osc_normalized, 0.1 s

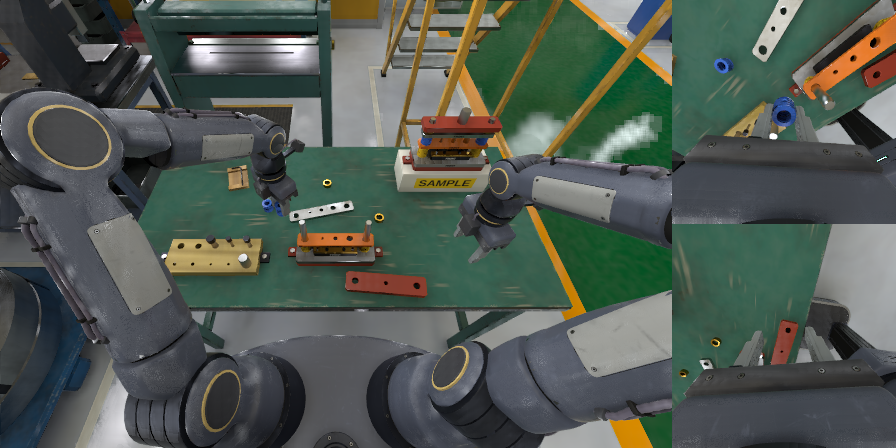R 363 -300 202, 0 0 -100, -97 -24 0, 60. L 489 143 182, 0 0 -100, -71 -71 0, 30. Base. Head 0 56. Camera 44 0 765, 56 0 -83, 0 -100 0

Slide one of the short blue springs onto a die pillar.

[0.000, 0.000, 0.000, 0.000, 0.000, 0.000, -0.09, -0.062, -0.092, 0.042, 0.000, 0.000, 0.000, 1.00, 0.000, 0.000, 0.000, 0.000, 0.000]
